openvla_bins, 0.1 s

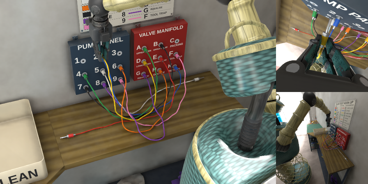R -151 -156 1523, -4 73 68, 88 -29 37, 14. Base. Camera 2007, 1 -77 -64

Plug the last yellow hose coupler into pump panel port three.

144 129 138 128 133 131 0 128 128 128
